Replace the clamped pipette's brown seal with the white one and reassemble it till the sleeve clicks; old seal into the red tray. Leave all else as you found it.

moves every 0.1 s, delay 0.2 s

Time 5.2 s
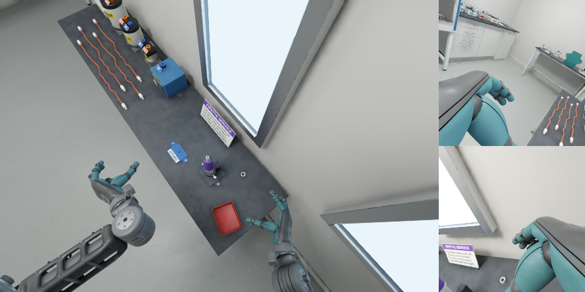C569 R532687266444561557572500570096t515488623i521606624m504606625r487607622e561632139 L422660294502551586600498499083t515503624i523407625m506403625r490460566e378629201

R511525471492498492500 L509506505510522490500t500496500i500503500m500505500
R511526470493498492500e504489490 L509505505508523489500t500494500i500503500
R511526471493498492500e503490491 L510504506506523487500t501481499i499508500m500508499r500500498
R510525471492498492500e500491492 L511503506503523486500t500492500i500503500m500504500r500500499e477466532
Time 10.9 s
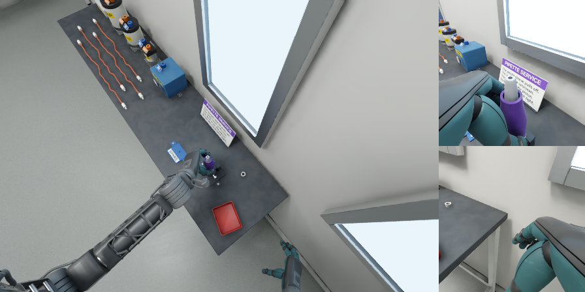C569 R547720228468591528565500576096t515488623i521606624m504606625r487607622e559620127 L486701307548587512524500403039t515482624i524429626m506428625r490460566e404648214

Lt500498500i500502500m500501500
Lt501483497i499507498m500507497r500500498
Lt502470492i498513495m500514495r500500497
Lr500500497
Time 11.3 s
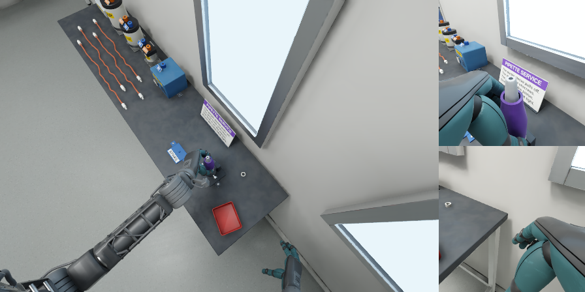C569 R547720228468591528565500576096t515488623i521606624m504606625r487607622e559620127 L486701307548587512524500403035t515481624i524433626m506430625r490460566e405648214

Lt502472492i498515495m500515495r500500497
Lt502472492r500500497
Lt502471492r500500497
Lt502470491i497516495m499516494r500500497
L500499500t502466489i496518495m499518494r500499497
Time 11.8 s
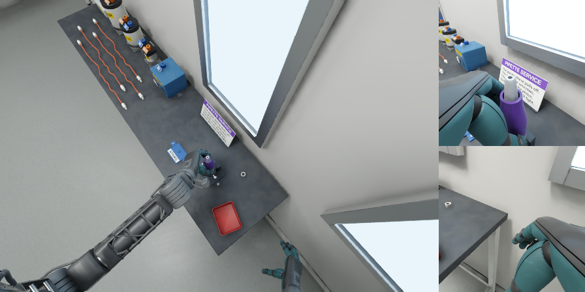C569 R547720228468591528565500576096t515488623i521606624m504606625r487607622e559620127 L486701307548587512524500403033t516480624i525433625m507431625r490460561e405648214

L499495500t502464488i496519494m499519493
L499491499t503463487r500499498
L499488500t503462486i497520493m499520492r500499498
L499485500m499520491
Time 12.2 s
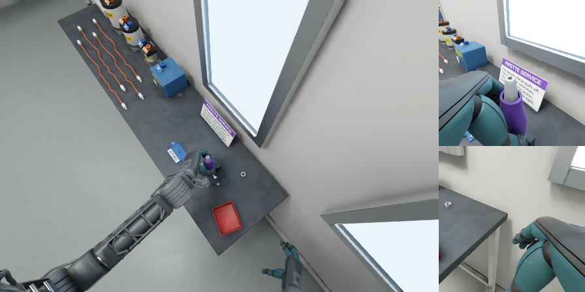C569 R547720228468591528565500576096t515488623i521606624m504606625r487607622e559620127 L486701307548587512524500403033t515479624i524433626m506431626r490459558e405648214

L499493500r500499499
Lr500499500
hold
hold
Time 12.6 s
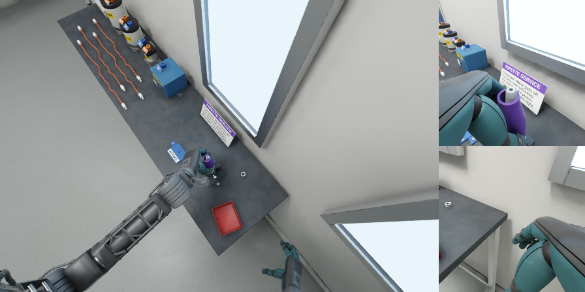C569 R547720228468591528565500576096t515488623i521606624m504606625r487607622e559620127 L486697307548587512524500403032t515479624i524434626m506431625r490457556e404648214

L499478500t503469490i498516495m500516494e494498503
L499456500t502473492i498514495m500514495e492497506
L499447499t502477494i498512496m500512496e494498507
L499450497t502479495i498511497m500511496
L495461489t501480495i498510497
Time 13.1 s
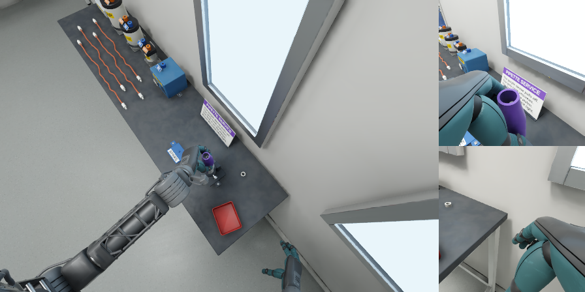C569 R547721228468591528565500576096t515488623i521606624m504606625r487607622e559620127 L486688307548587512524500403032t515479624i525434626m506431625r490457556e402647215

L490474480t501481496i498509498m500510497
L485493470t501482496
L483509465500501500500t501483496i498508498m500509497e474482469
L485524468500502500500e475480472
